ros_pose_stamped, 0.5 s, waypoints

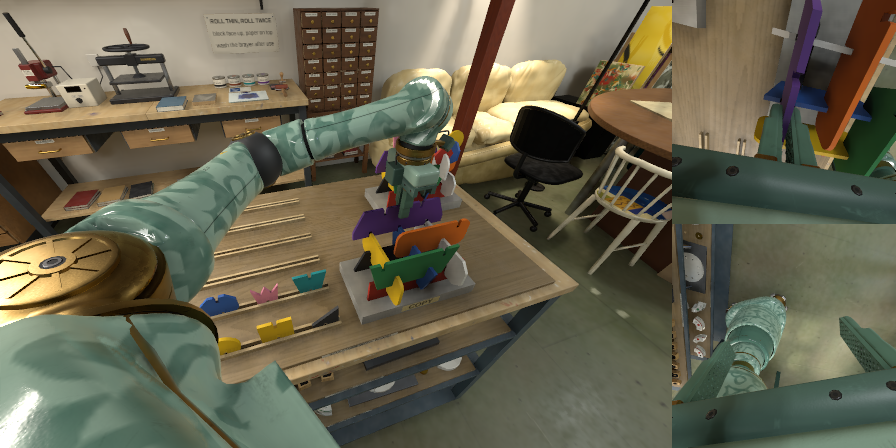R 354 -289 293, 0 0 -100, 0 -100 0, 110. L 524 278 179, -1 0 -100, -44 -90 1, 6. Base. Head 46 41. Camera 118 61 522, 52 54 -66, 72 -69 0
right_pose: {position: {x: 0.3538, y: -0.2894, z: 0.2928}, orientation: {x: -1.000, y: 0.000, z: 0.000, w: 0.000}}
right_gripper: {position: 0.1100}
left_pose: {position: {x: 0.5244, y: 0.2780, z: 0.1794}, orientation: {x: 0.974, y: -0.228, z: -0.002, w: 0.003}}
left_gripper: {position: 0.0058}
base: {forward: 0.0000, left: 0.0000, turn_left: 0.000}
head: {pan: 0.803, tilt: 0.715}

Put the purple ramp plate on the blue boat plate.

right_pose: {position: {x: 0.3538, y: -0.2899, z: 0.2926}, orientation: {x: -1.000, y: 0.000, z: 0.000, w: 0.000}}
left_pose: {position: {x: 0.5244, y: 0.2776, z: 0.1671}, orientation: {x: 0.974, y: -0.228, z: -0.002, w: 0.003}}
left_gripper: {position: 0.0003}
